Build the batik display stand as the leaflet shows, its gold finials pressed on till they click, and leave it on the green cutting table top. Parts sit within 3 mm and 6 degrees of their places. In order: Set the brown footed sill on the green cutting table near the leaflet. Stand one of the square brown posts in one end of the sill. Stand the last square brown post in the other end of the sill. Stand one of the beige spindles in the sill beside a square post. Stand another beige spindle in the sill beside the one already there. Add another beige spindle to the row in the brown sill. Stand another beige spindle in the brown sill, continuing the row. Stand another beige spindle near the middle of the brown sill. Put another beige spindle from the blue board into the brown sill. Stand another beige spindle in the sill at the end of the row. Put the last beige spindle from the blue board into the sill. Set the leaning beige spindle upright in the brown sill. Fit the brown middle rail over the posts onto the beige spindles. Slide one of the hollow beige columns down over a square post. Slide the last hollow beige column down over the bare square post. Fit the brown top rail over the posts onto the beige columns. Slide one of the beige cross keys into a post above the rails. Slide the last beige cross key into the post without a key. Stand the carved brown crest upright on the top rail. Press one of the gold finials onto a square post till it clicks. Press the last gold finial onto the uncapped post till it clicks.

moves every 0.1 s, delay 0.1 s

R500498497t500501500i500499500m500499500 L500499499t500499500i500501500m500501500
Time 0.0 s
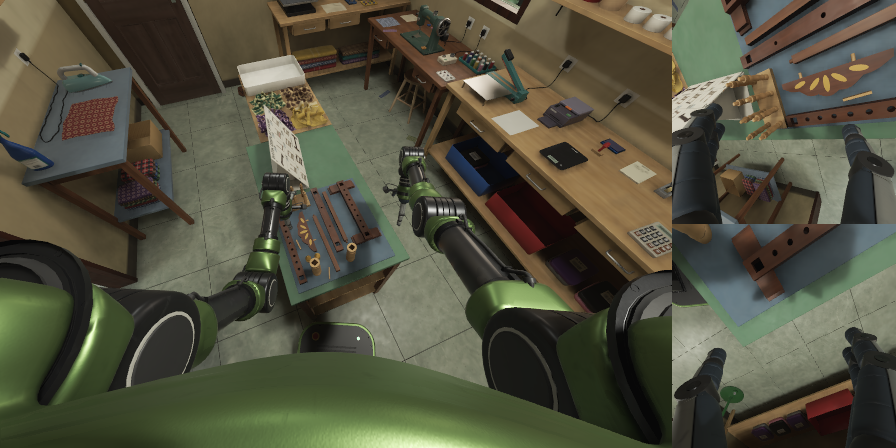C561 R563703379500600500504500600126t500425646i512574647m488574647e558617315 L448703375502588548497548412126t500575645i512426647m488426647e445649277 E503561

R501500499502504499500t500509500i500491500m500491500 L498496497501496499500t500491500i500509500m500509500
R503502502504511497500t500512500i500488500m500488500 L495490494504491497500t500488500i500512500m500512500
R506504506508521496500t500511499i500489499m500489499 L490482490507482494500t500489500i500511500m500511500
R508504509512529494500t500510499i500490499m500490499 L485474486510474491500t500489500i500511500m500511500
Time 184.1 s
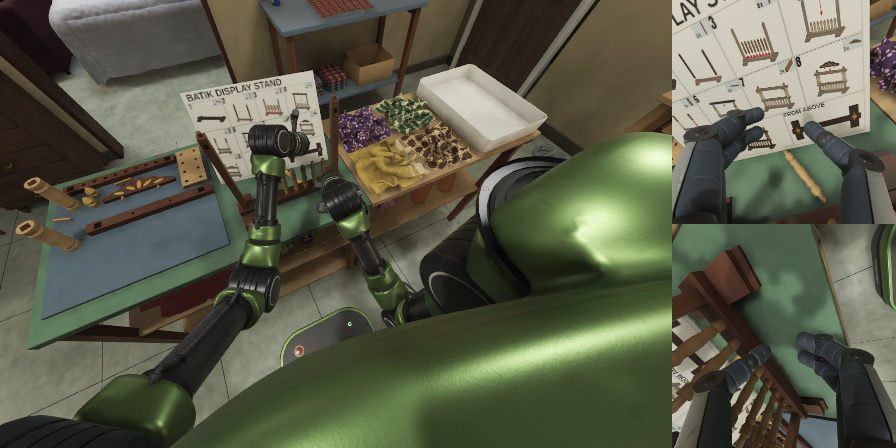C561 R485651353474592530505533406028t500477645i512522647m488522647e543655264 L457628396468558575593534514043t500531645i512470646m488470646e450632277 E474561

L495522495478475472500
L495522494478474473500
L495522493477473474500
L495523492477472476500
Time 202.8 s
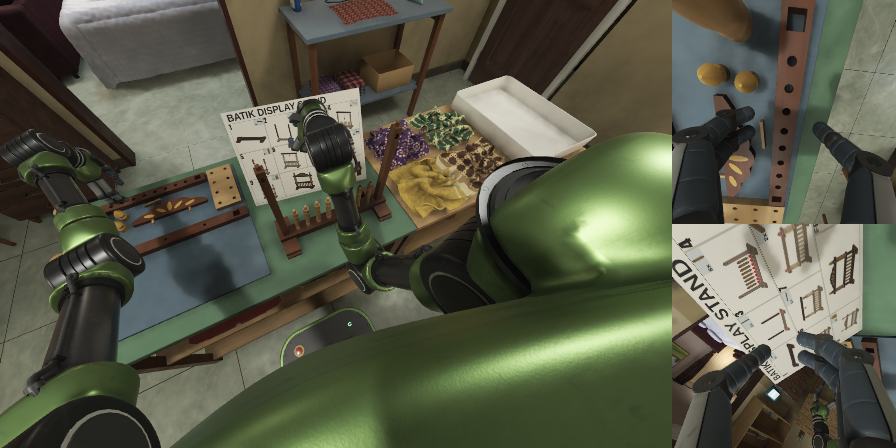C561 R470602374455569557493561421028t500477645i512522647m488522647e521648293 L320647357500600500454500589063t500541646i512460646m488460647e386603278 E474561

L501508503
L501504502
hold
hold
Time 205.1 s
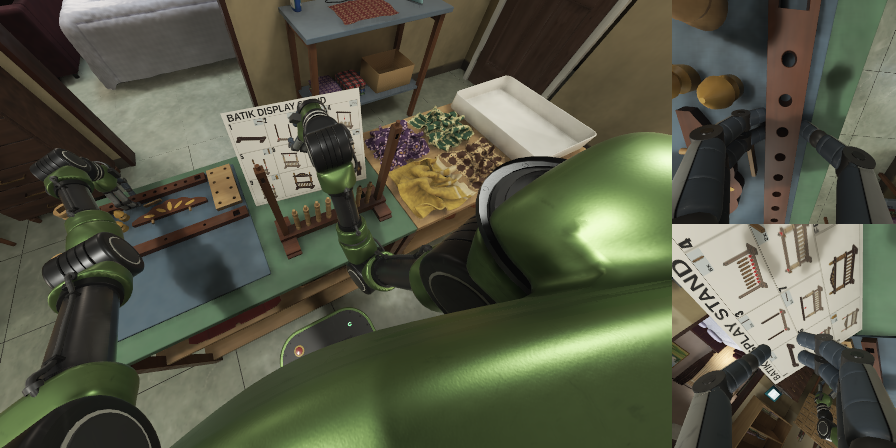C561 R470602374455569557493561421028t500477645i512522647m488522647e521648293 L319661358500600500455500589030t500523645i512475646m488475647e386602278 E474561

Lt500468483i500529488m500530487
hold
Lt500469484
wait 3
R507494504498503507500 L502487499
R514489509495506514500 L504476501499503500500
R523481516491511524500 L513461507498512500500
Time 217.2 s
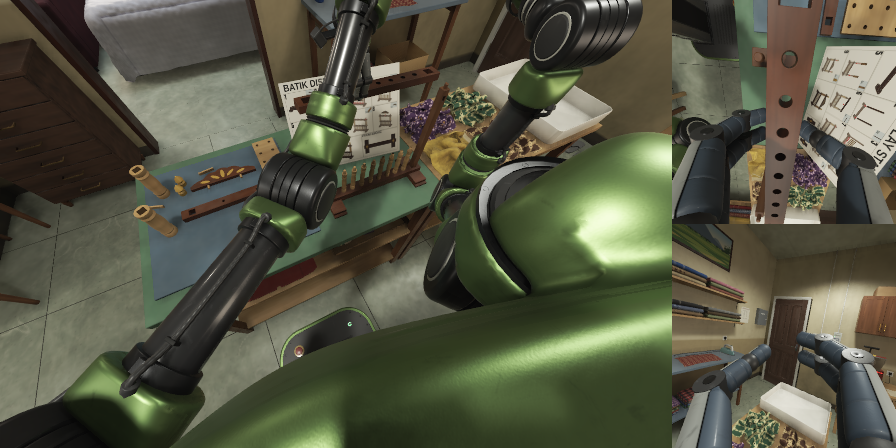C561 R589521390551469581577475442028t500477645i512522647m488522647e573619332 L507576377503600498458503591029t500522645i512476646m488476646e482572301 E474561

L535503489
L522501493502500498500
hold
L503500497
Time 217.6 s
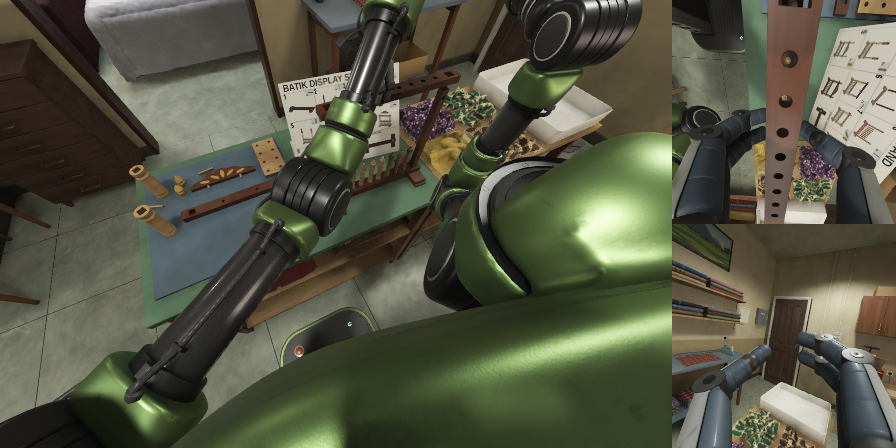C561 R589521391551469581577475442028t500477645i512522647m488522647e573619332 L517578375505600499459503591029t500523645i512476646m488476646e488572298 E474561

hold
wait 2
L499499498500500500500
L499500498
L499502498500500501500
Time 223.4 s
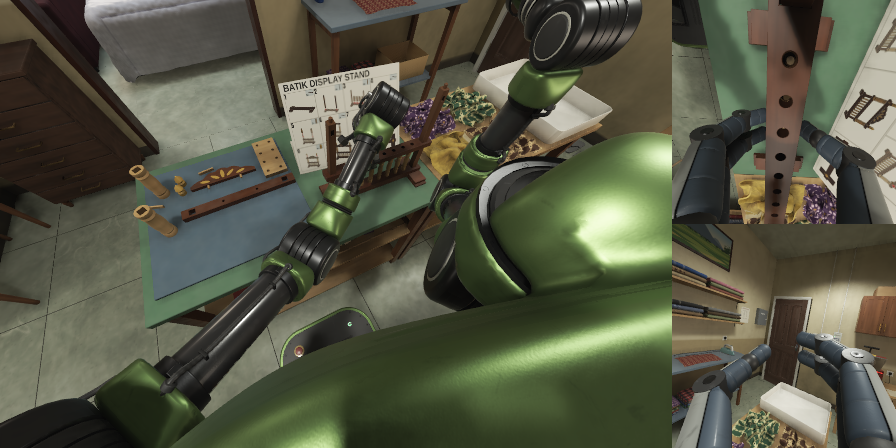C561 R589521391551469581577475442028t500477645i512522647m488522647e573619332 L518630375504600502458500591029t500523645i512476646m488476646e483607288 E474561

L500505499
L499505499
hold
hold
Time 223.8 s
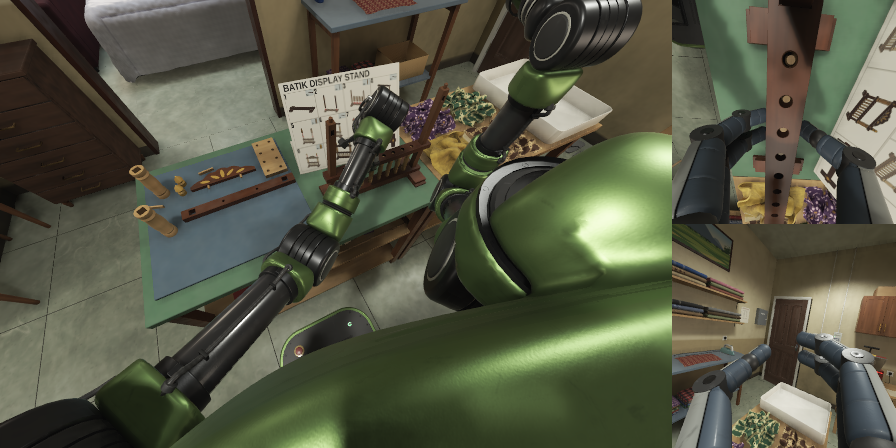C561 R589521391551469581577475442028t500477645i512522647m488522647e573619332 L518632375504600501458500591029t500523645i512476646m488476646e483607287 E474561

hold
Rt500492500i500508500m500508500 L500500498500500501500t500484495i500515496m500517494
Rt500483500i500517500m500516500 L500499498t500499500i500501500m500501500
Rt500482500i500518500m500518500 Lt500501500i500499500m500499500
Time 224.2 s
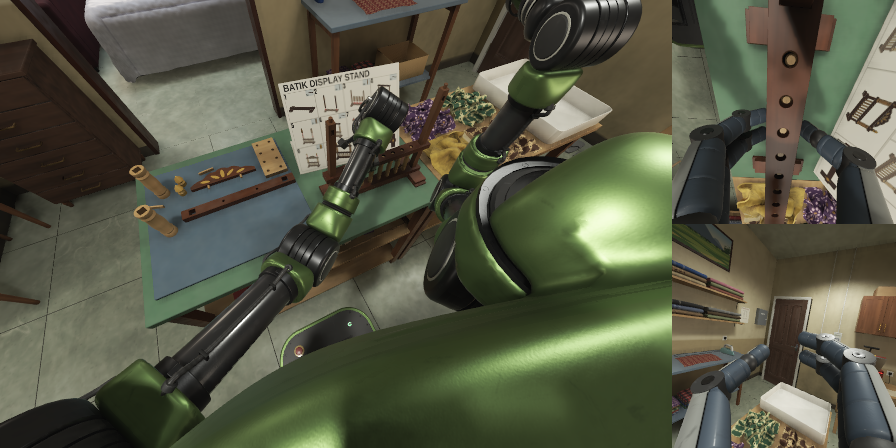C561 R589521391551469581577475442036t500473646i512526647m488526647e573619332 L518632375504600502458500591030t500524645i512476646m488476646e483607287 E474561

L499496499t500502500i500497500m500497500
L499487498t500503500i500497500m500496500
L498475499500501499500t500508500i500492500m500492500
L498467499499504500500t500511500i500490501m500491500
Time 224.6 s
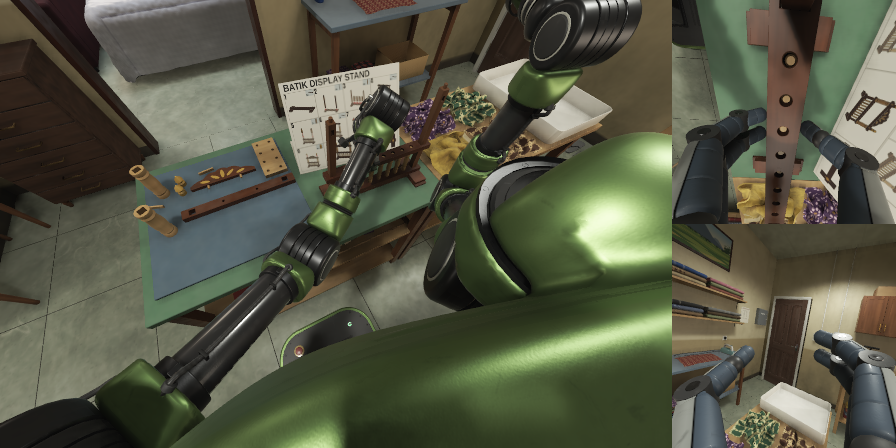C561 R589521391551469581577475442066t500458645i512541647m488541647e573619332 L518630375503600501458500591037t500527645i512473646m488472647e483607287 E474561

L497464502498509501500t500508500i500493501
L492465512497519502500
R497500499500499500500 L484466524497525500500i500499500
R487504500497496503500 L469469533503515494500t500501500
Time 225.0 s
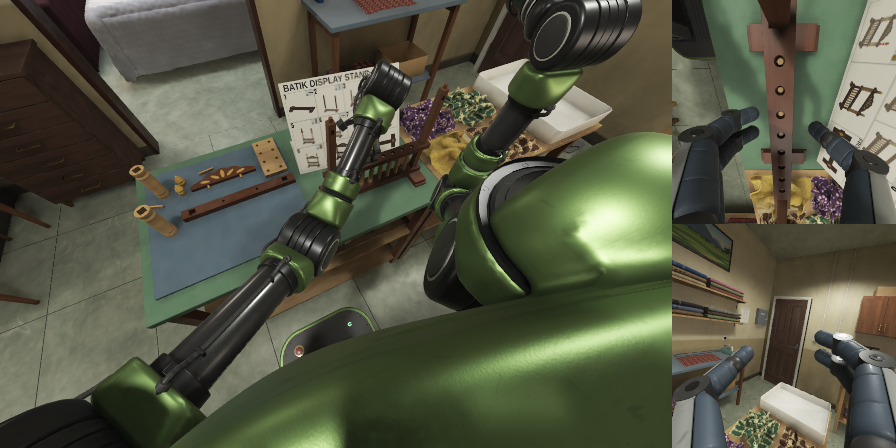C561 R589521391551469581577475442067t500457645i512541647m488542647e573619332 L517619377502600499470502595054t500536645i512465647m488465646e484601291 E474561

R472510503493491506500 L456472535509497486500
R454517504487486510500 L450478529512479480500
R439523506483481512500 L450482521512469478500
R431528505481479514500 L452488512510464477500
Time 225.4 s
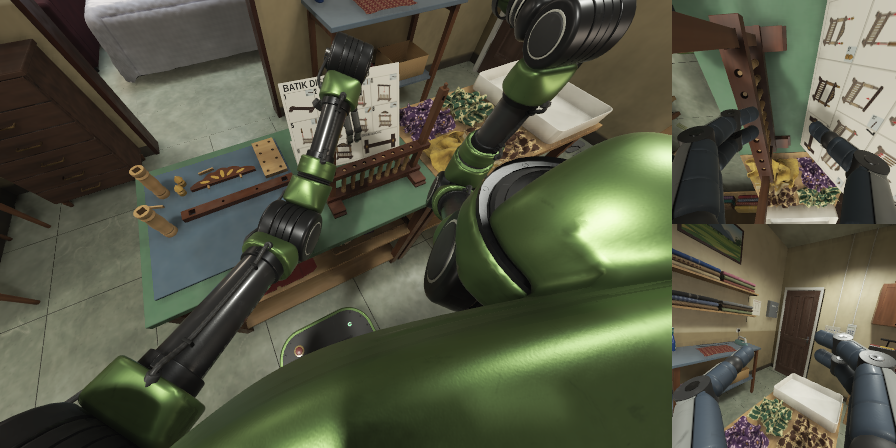C562 R580525392544480588584476452067t500457645i512541647m488542647e571618334 L504611388517598507468498595055t500537645i512464647m488465646e475598296 E474561

R428530504480479515500 L453491505508462477500
R427531502480480515500 L453494498507462477500
R426531499481480515500 L452496491506462477500
R425531497482481514500 L451497485506462477500
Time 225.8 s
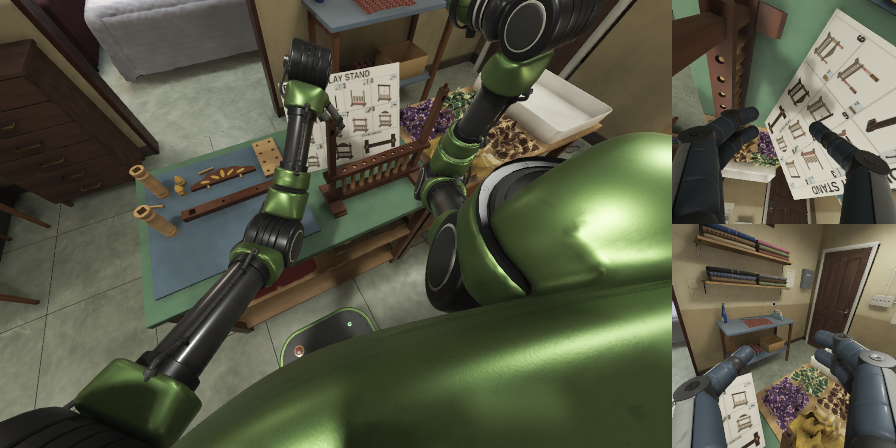C561 R556536394523506597596483478067t500457645i512541647m488542647e563615339 L489608390534590528432503573055t500537645i512464647m488465646e465607295 E474561

R425531494483482514500 L450498481506462476500
R425531492483484513500 L450498478506463475500
R426532489483485512500 L450499476507464474500
R426532487484486511500 L449499474507465473500
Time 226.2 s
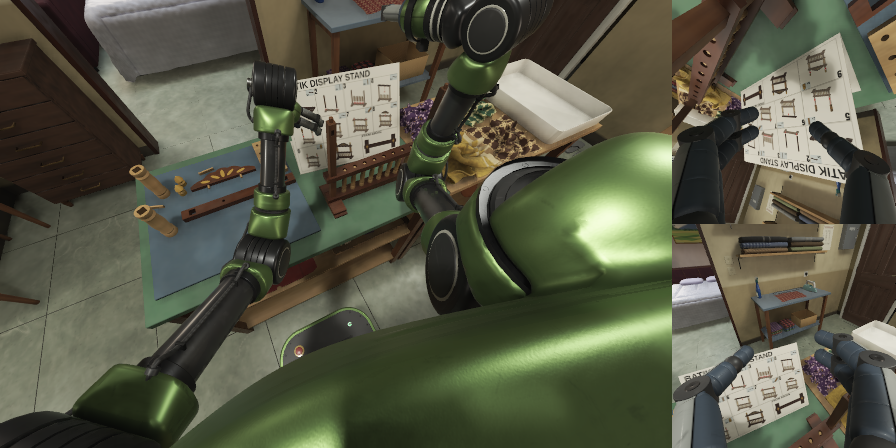C561 R532547393502527596600496499067t500457645i512541647m488542647e550616341 L473607385540576550411521539055t500537645i512464647m488465646e457619289 E474561

R427533484485487509500 L448499472508466473500
R428533481486488507500 L447499470509467472500
R428533478486489505500 L446499469510467472500
R429533476487489504500 L444499468511468471500
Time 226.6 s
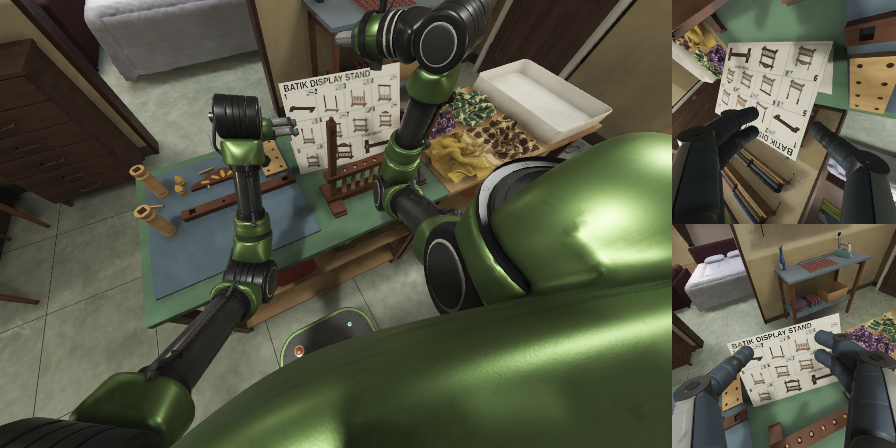C561 R508558387485542589599507513067t500457645i512541647m488542647e536621338 L457606376537558573412547508055t500537645i512464647m488465646e449630280 E474561

R430533473489490502500 L443499467511468470500
R431534470491490500500 L443500466512469470500
R432534467492491498500 L442500465512469469500
R433534464494491496500 L441499464511469469500
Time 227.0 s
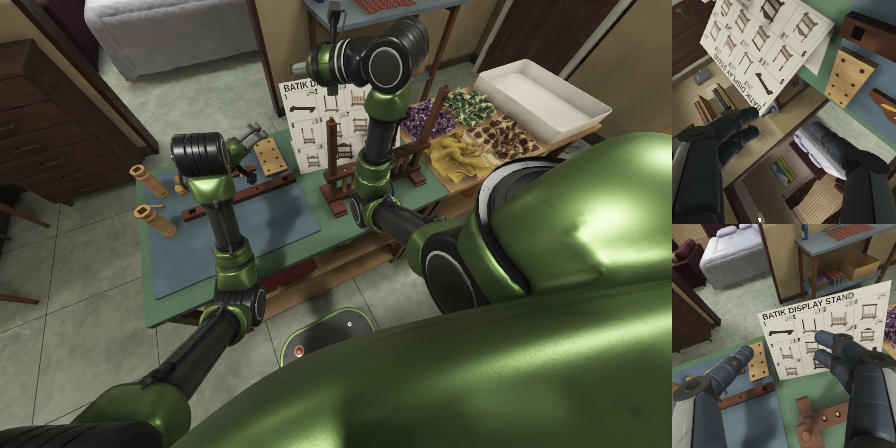C561 R485570379475553581597511523067t500457645i512541647m488542647e521627329 L438606366524536590434574488055t500537645i512464647m488465646e441640267 E474561

R435534462495491495500 L440499463511470469500
R435534461497491496500 L440499462510470469500
R436534461498492497500 L440500462510470468500
R436534461498493498500 L440499461511470468500
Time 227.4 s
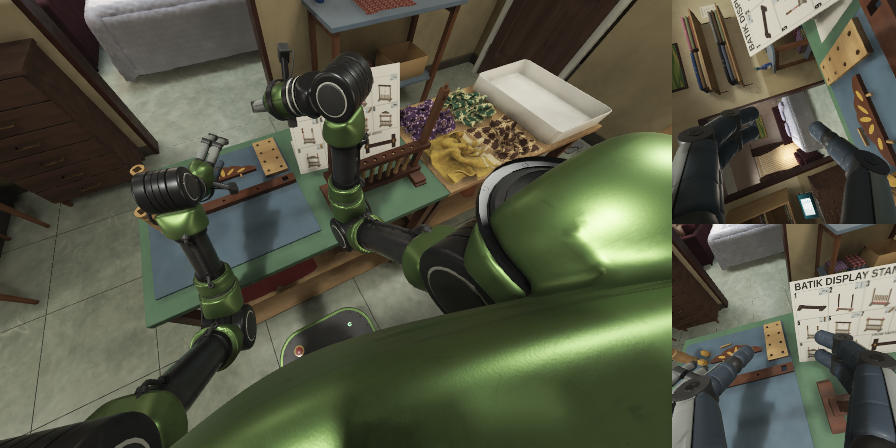C561 R464581367470558575594508532067t500457645i512541647m488542647e509633316 L418606355501520598469593481055t500537645i512464647m488465646e436647255 E474561

R436535461498493498500 L439499460511470468500
R435535462498493499500 L438499459512470468500
R435535463498493499500 L437499459512470469500
R435535463498493500500 L437499458513470469500
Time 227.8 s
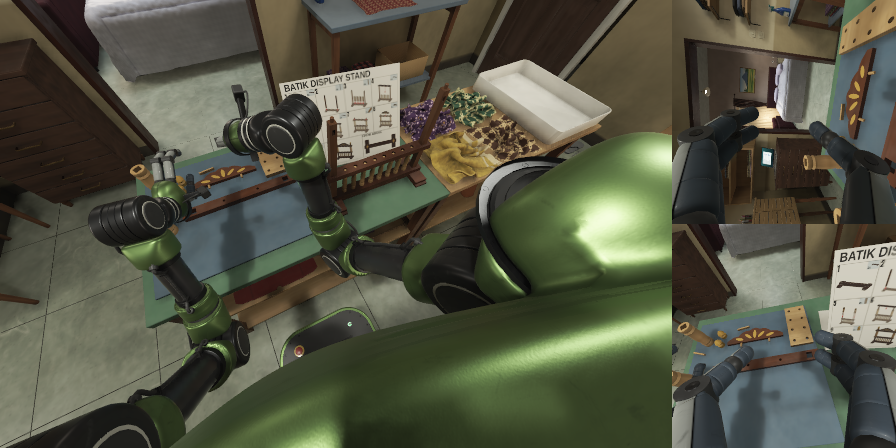C561 R442593355466561571592506539067t500457645i512541647m488542647e503639301 L398605342473512596510599491055t500537645i512464647m488465646e432650245 E474561

R435535463499494500500 L437500457513470469500
R436535463499494500500 L436499456515470470500
R436534463499494500500 L436499455515470470500
R436535463499494499500 L436498453517469471500
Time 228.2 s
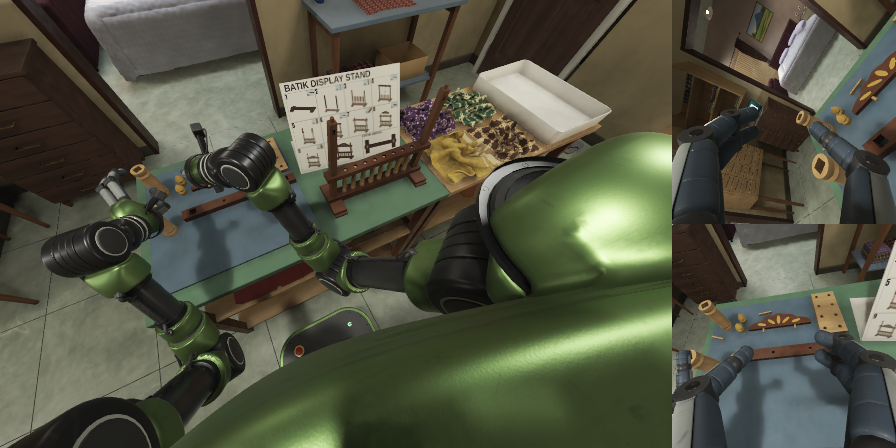C561 R421604343462562568589506545067t500457645i512541647m488542647e501642290 L376605328447512584543589515055t500537645i512464647m488465646e429652237 E474561

R435535464499493500500 L437497451517469472500
R435535464500493500500 L439497449518468474500
R436535464500494500500 L440496447519468475500
R436536465500495500500 L442496446520468476500
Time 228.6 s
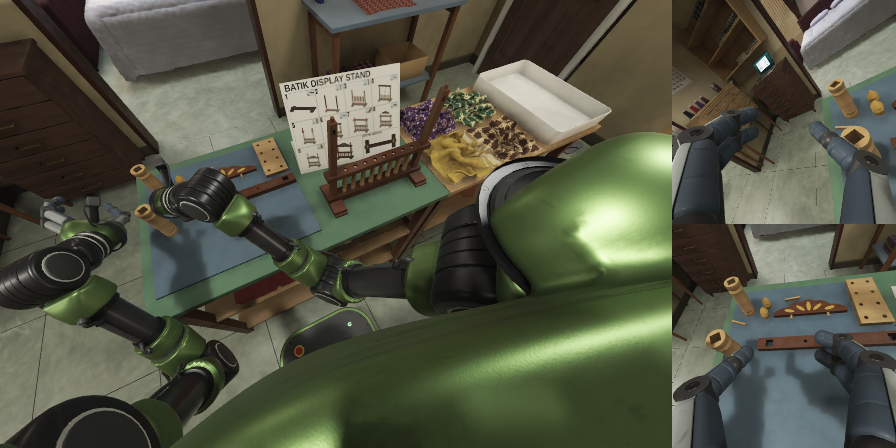C561 R399616331458563565586506551067t500457645i512541647m488542647e497642283 L355605311425518564557567548055t500537645i512464647m488465646e426652233 E474561

R436536467500495500500 L445495447521469478500
R436538472502497499500 L454496455518474482500
R439538479503498498500 L464497464515479486500
R452534492504500498500 L479497478509487492500
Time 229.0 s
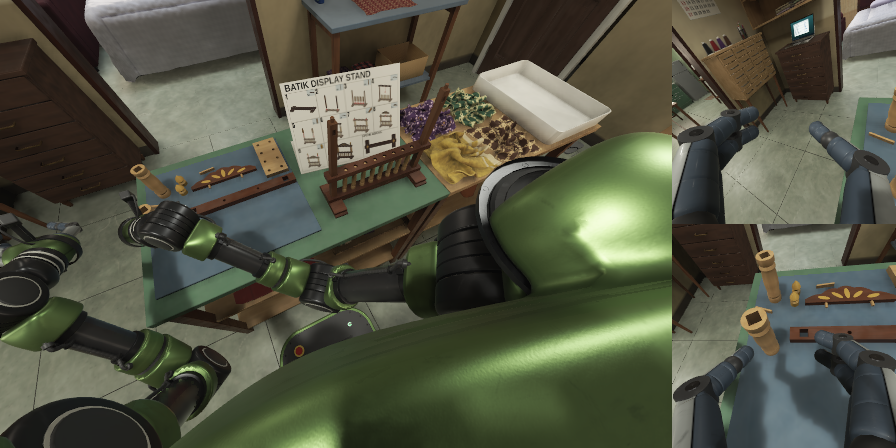C561 R378629320456563564584504554067t500457645i512541647m488542647e491639278 L337604295413526542549540578055t500537645i512464647m488465646e422651231 E474561

R467527504504501498500
R483516508503502499500
R494507507
L502499500500500500500
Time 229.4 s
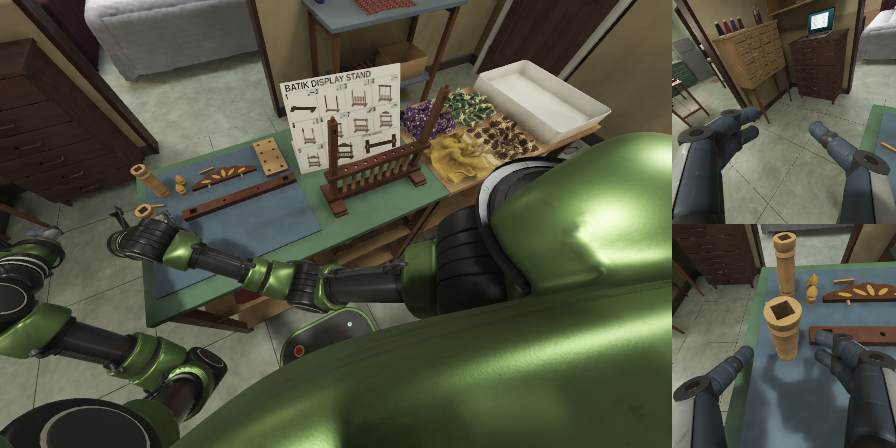C561 R367638320458562567585499553067t500457645i512541647m488542647e485634277 L333604290411528536544532584055t500537645i512464647m488465646e420651230 E474561

hold
hold
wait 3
R502499501 L503499500
R503499501
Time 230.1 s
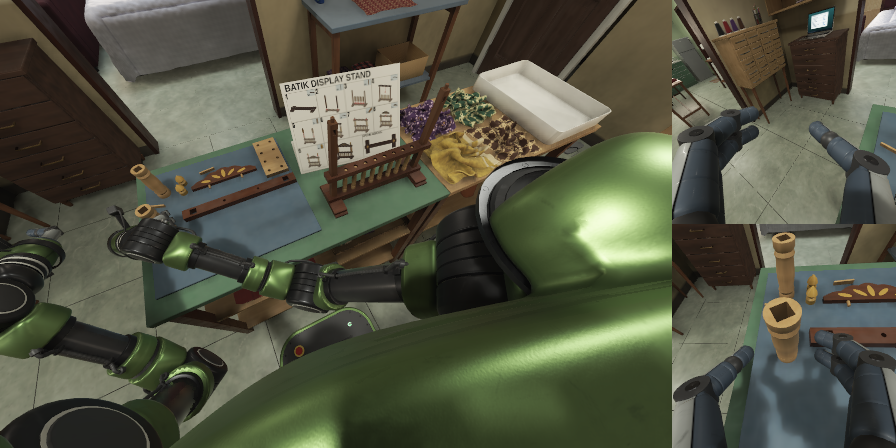C561 R367638321458562567585500553067t500457645i512541647m488542647e484634277 L333604290411528536544532584055t500537645i512464647m488465646e420651230 E474561

L503499500
hold
hold
hold
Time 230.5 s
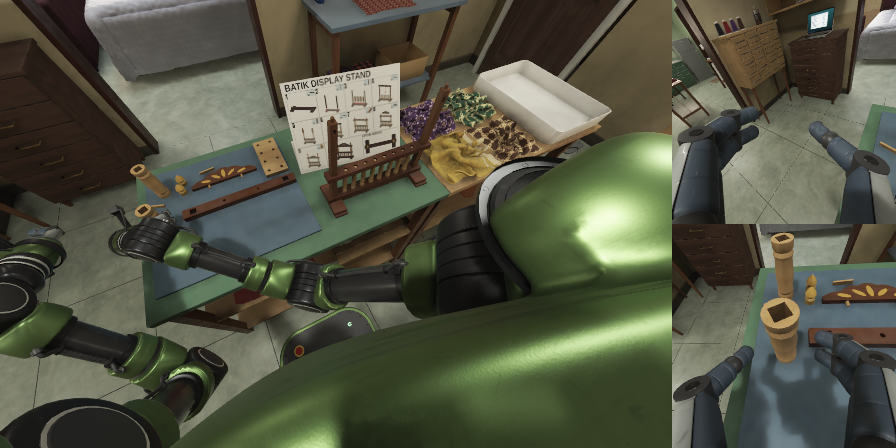C561 R367638321458562567585500553067t500457645i512541647m488542647e485634277 L333604291411528536544532584055t500537645i512464647m488465646e420651230 E474561

R499502503t500505500i500495500m500495500
R496505507
R494509512t500505500i500495500m500495500
R492511514500499501500t500505500i500495500m500495500
R492512514t500505500i500495500m500495500
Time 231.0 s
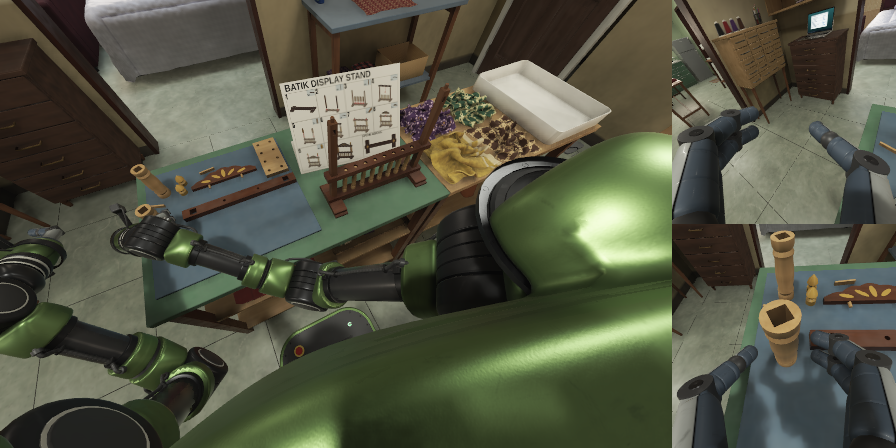C561 R365640324459562567585500553057t500462645i512537647m488537647e484633278 L333604291411528536544532584055t500537645i512464647m488465646e420651230 E474561

R493511513t500505500i500495500m500495500
R495508510t500505500i500495500m500495500
R497505506500500500500t500505500i500495500m500494500
R499503503t500505500i500494500m500494500
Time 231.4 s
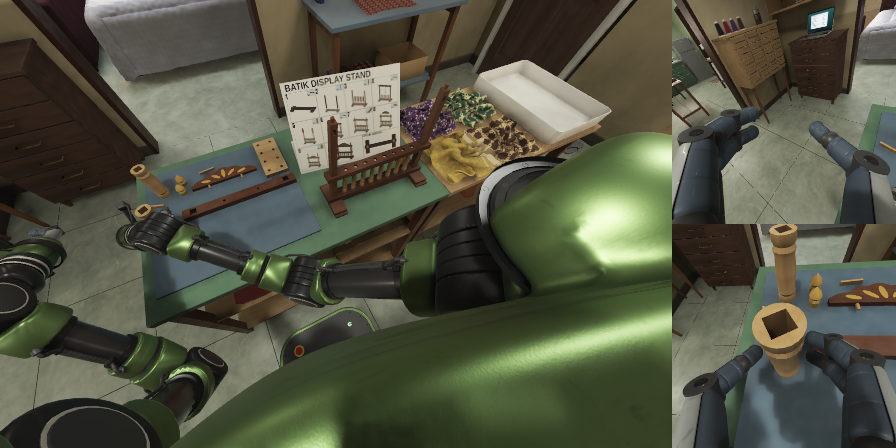C561 R363644328458561567584500554045t500468646i512531647m488531647e483632280 L334604291411528536544532584055t500537645i512464647m488465646e420651230 E474561

Rt500505500i500494500m500494500
Rt500505500i500494500m500494500
Rt500501500i500499500m500498500
Rt500509497i500494498m500493498
Rt500518494i500488496m500487496
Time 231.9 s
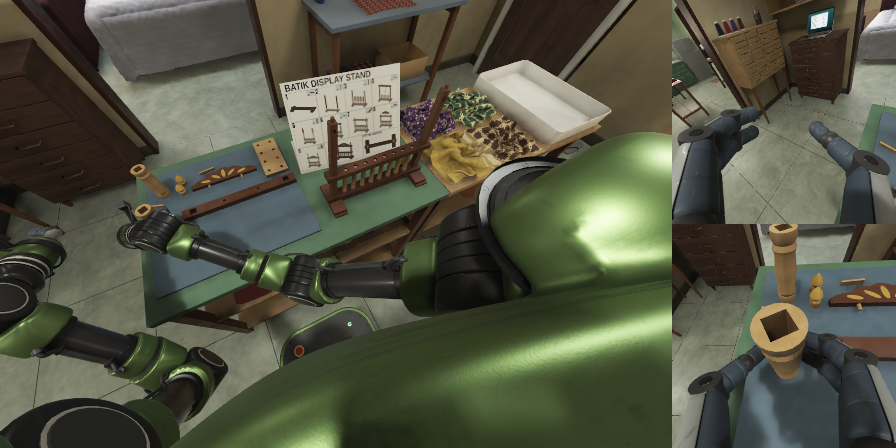C561 R362644328458561567584500553037t500472646i512526647m488526647e482631281 L334604291411528536544532584055t500537645i512464647m488465646e420651230 E474561

Rt500522491i500483494m500483494
Rt500521492
Rt500521493i500483495m500482494
hold
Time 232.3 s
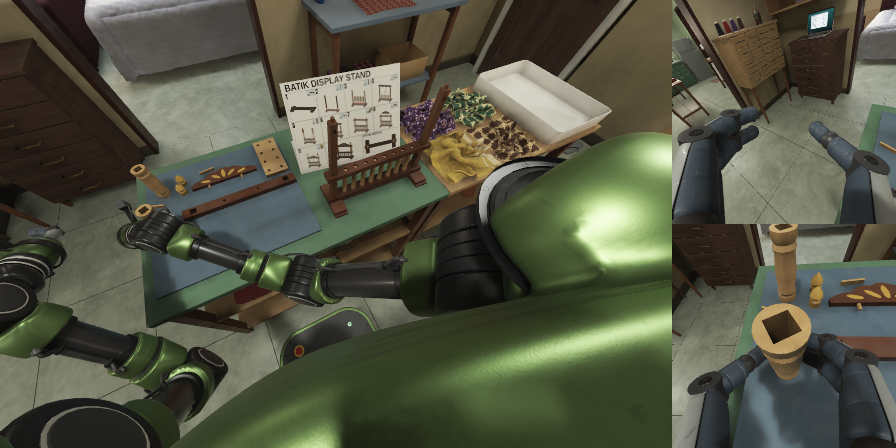C561 R362644328458562567584500553034t500474644i512525646m488526647e482631281 L334604291411528536544532584055t500537645i512464647m488465646e420651230 E474561

R502493500
R502484500499500501500
R510471504497502503500
R524461509495505506500
R541457517493509506500
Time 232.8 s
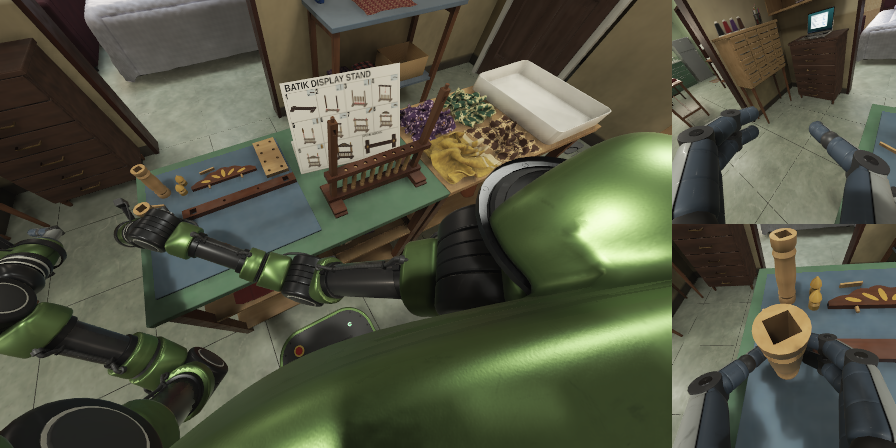C561 R363641329458562566585501553034t500474644i512525646m488526647e482631281 L334604291411528536544532584055t500537645i512464647m488465646e421651230 E474561

R554457524492512505500
R563458528492514503500
R567461530493516502500
R569462530493516501500
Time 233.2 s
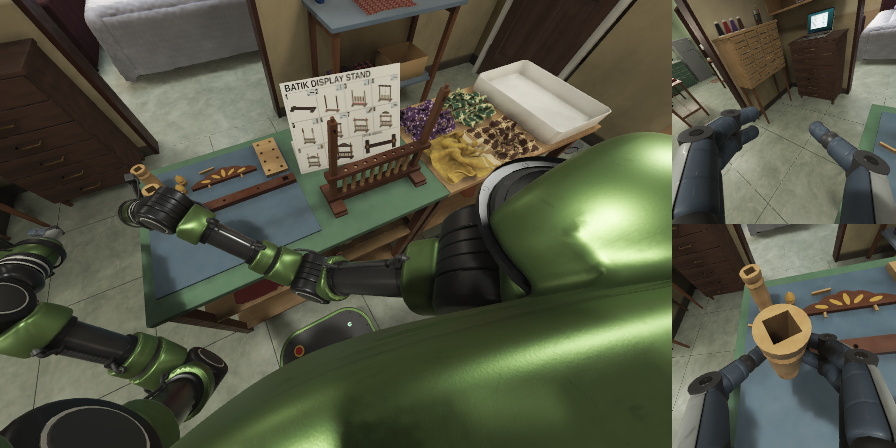C561 R378627335461565565590511543034t500474644i512525646m488526647e487635284 L334604291411528536544532584055t500537645i512464647m488465646e420651230 E474561

R570464530494517501500
R571463531494517501500
R571464531494518502500
R571464531494518502500
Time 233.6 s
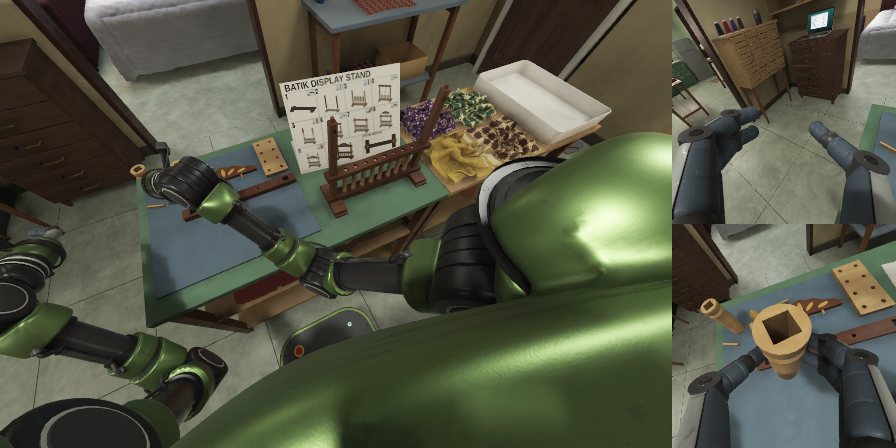C561 R400616345471569566596515526034t500474644i512525646m488526647e492637288 L333604290411528536544532584055t500537645i512464647m488465646e420651230 E474561

R571465530494519503500
R571464530494519504500
R571464530494519505500
R572464530495520505500
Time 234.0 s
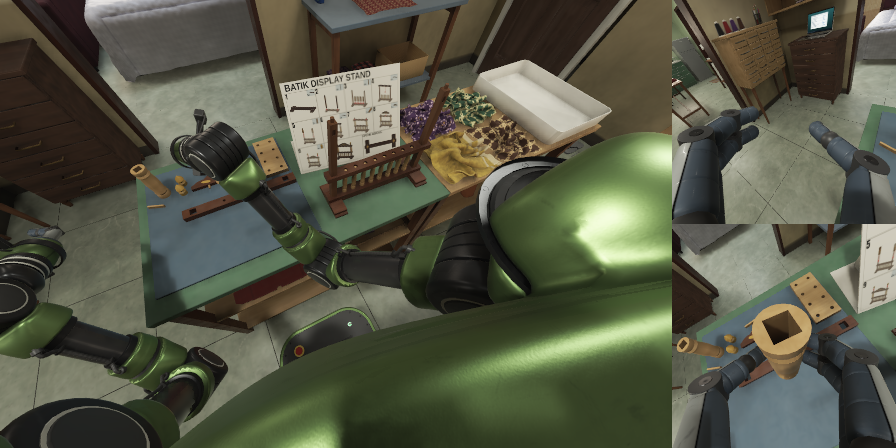C561 R422604356482573566598519505034t500474644i512525646m488526647e494636294 L333604290411528536544532584055t500537645i512464647m488465646e420651230 E474561

R572464529495520506500
R572464529495521506500
R572464528495522507500
R572464528496522507500
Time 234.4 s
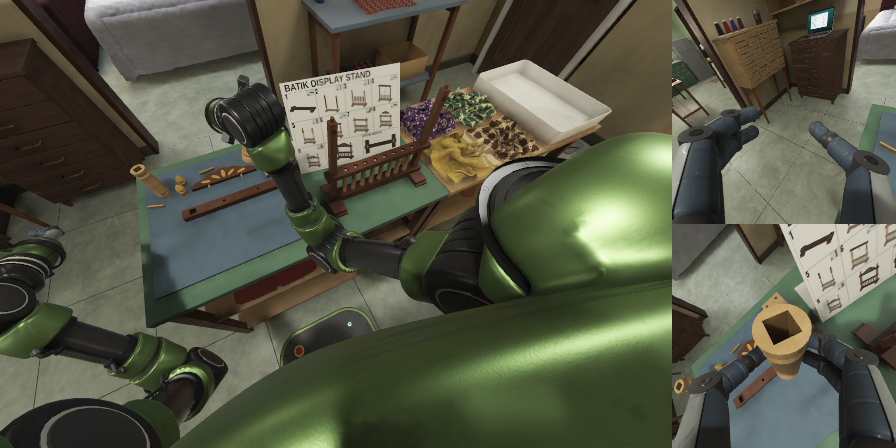C561 R445593365491576564595525483034t500474644i512525646m488526647e495633304 L333604290411528536544532584055t500537645i512464647m488465646e420651230 E474561

R572465526497523508500
R572465526499523507500
R573467524501522506500
R574468523503521503500
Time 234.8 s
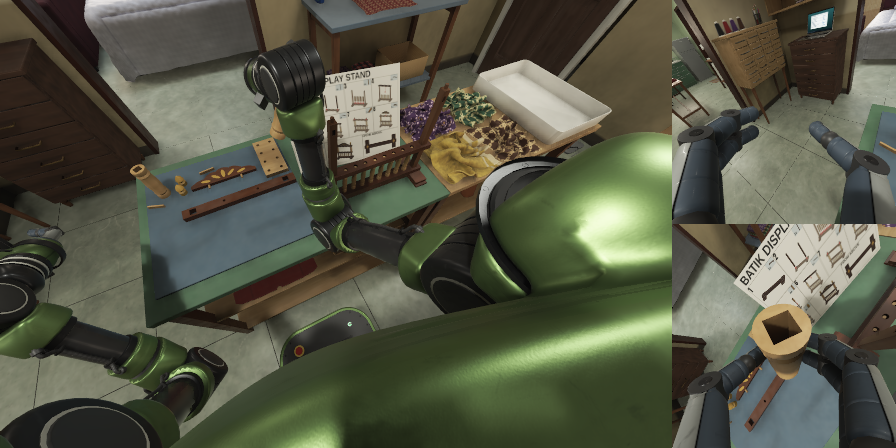C561 R468582375500579562585532459034t500474644i512525646m488526647e498627316 L333604290411528536544532584055t500537645i512464647m488465646e420651230 E474561

R575471521505519500500
R577474519507518497500
R577476518508517494500
R578478517508517492500
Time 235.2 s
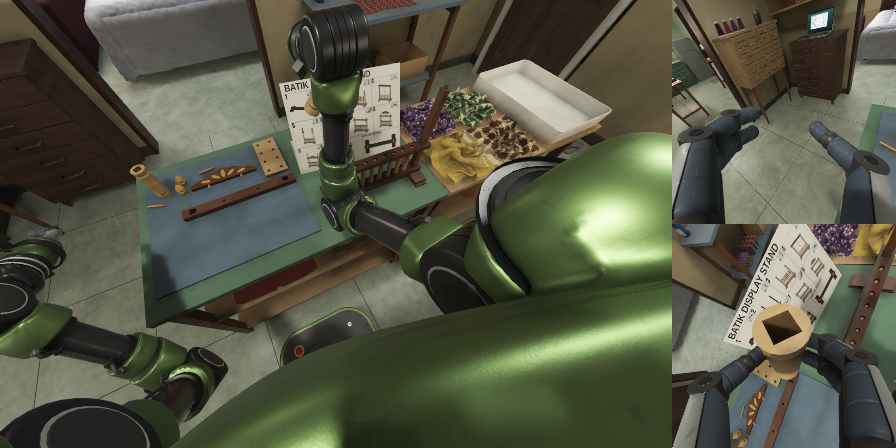C561 R492572382513576564573536442034t500474644i512525646m488526647e505621327 L333604290411528536544532584055t500537645i512464647m488465646e420651230 E474561

R578478516507517489500
R578479516505519487500
R578479515503521486500
R577479515501523486500
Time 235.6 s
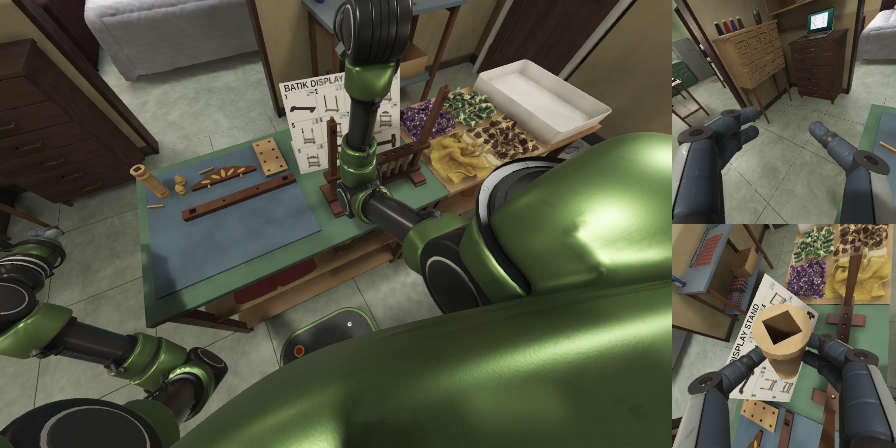C561 R518565389533568565565534432034t500474644i512525646m488526647e514618334 L333604290411528536544532584055t500537645i512464647m488465646e420651230 E474561

R577479515498525486500
R577479516495529486500
R578481516491533486500
R572486515488535488500
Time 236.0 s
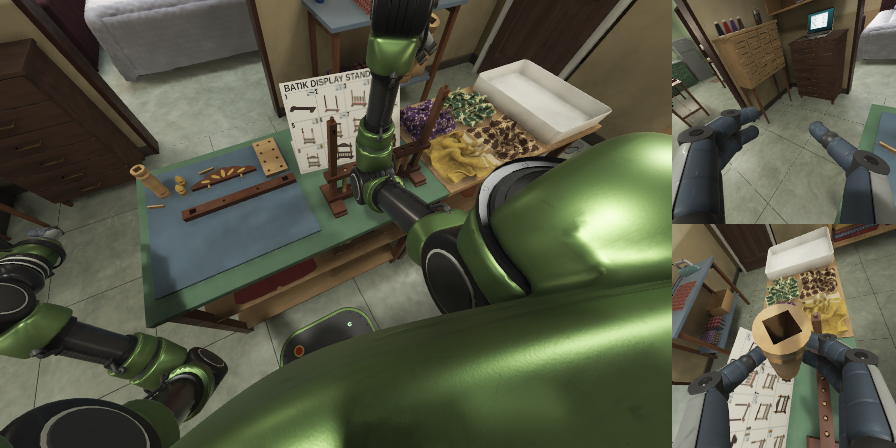C561 R544558394559562552548524416034t500474644i512525646m488526647e522613341 L333604290411528536544532584055t500537645i512464647m488465646e420651230 E474561

R561495513485535492500
R543505509485529497500
R524514505488520500500t500519494i500482494m500481494
R510515502493511501500
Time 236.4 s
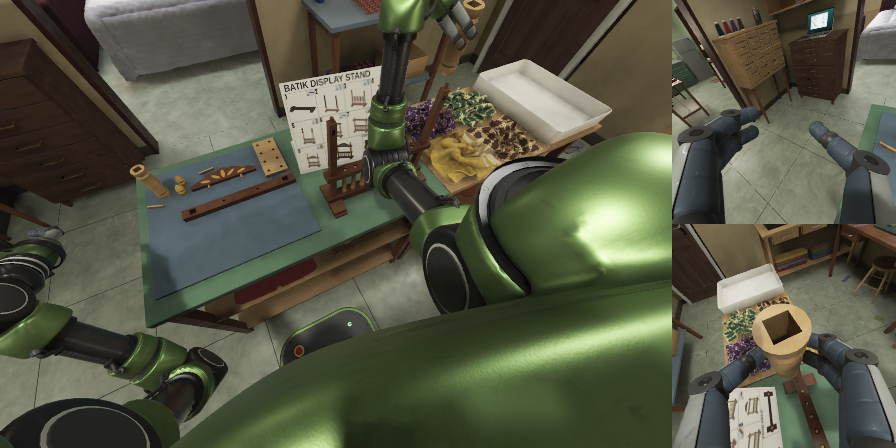C561 R565556398578560516515506401034t500474644i512525646m488526647e528606347 L333604290411528536544532584055t500537645i512464647m488465646e420651230 E474561

R503511499
hold
hold
hold
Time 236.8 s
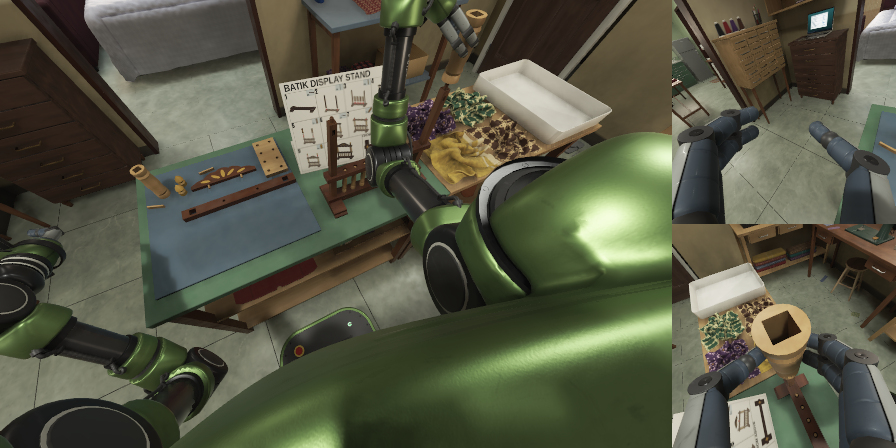C561 R568560398579561504505500400034t500474645i512525646m488526647e530606347 L333604290411528536544532584055t500537645i512464647m488465646e420651229 E474561

hold
hold
hold
R499499498
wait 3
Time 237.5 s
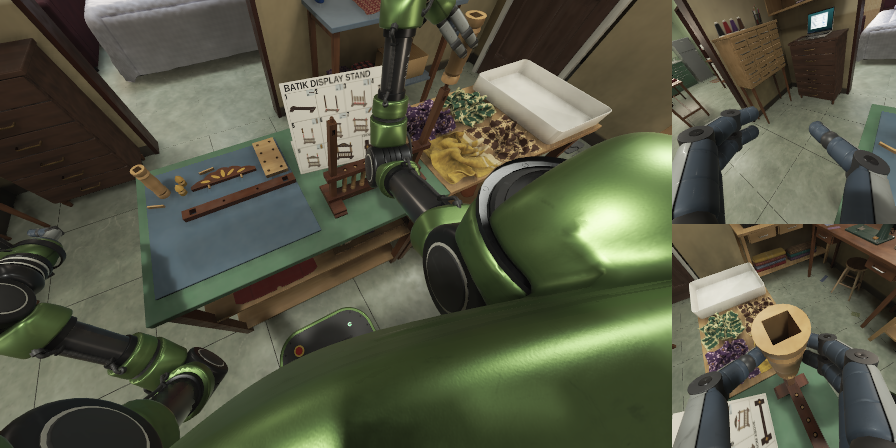C561 R568560398579561504505500400034t500474645i512525646m488526647e530606347 L333604290411528536544532584055t500537645i512464647m488465646e420651230 E474561

hold
R501503499499501501500
R501506499499501502500
R502509499499501502500
R502509500499501502500
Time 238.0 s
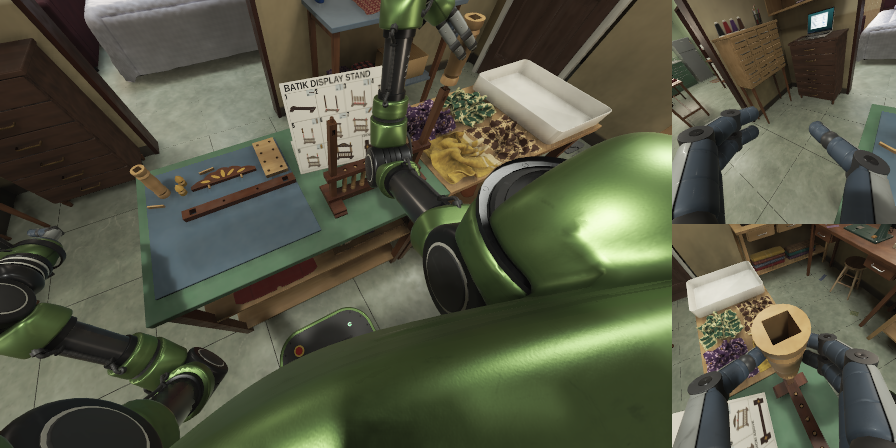C561 R568562398578562503504499400034t500474645i512525646m488526647e530606347 L333604290411528536544532584055t500537645i512464647m488465646e420651230 E474561

R501507499
hold
hold
R500499499
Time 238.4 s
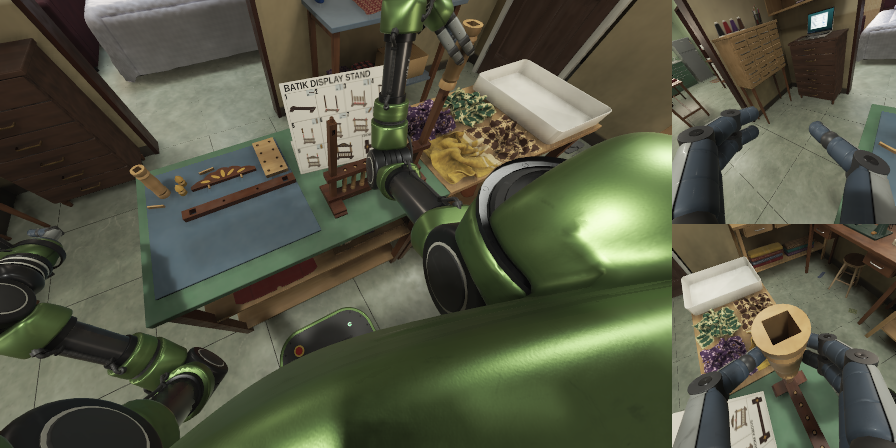C561 R568564398577563502504499400034t500474645i512525646m488526647e530607346 L333604290411528536544533584055t500537645i512464647m488465646e420651230 E474561

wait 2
R501500499
R501501499
R500503499
R500504499
R500504499
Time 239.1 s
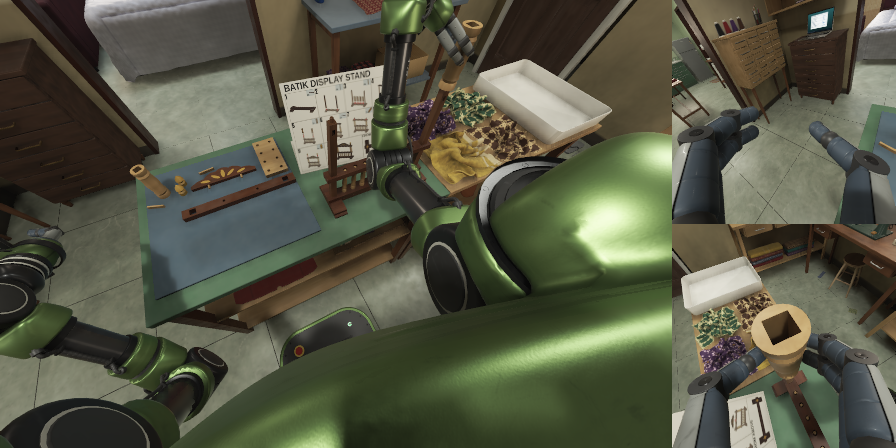C561 R568564398577563502504499400034t500474645i512525646m488526647e531608346 L333604290411528536544532584055t500537645i512464647m488465646e420651230 E474561

R500504498
R500504498
R501505498
R501505499500500501500
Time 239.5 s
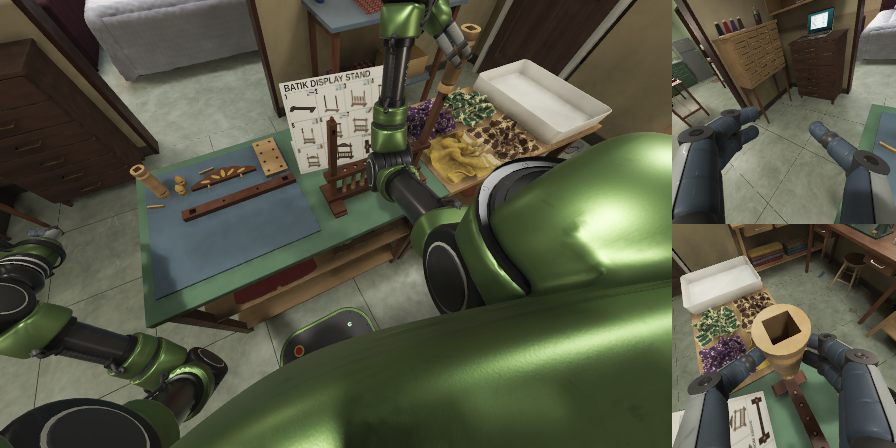C561 R568566398577563502504499400034t500474645i512525646m488526647e531609345 L333604290411528536544532584055t500537645i512464647m488465646e420651230 E474561

hold
hold
hold
hold
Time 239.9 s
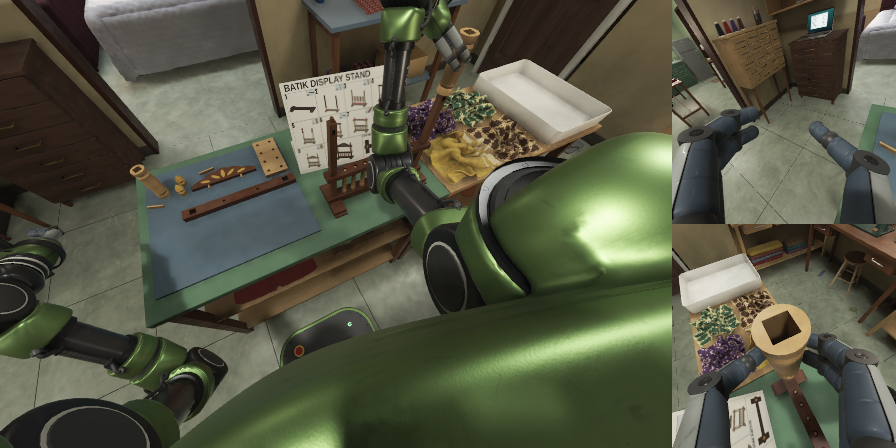C561 R568568398577564502504499400034t500474645i512525646m488526647e531610345 L333604290411528536544532584055t500537645i512464647m488465646e420651230 E474561

R500510499
R500521499
R500534499
R500540498
R500543498
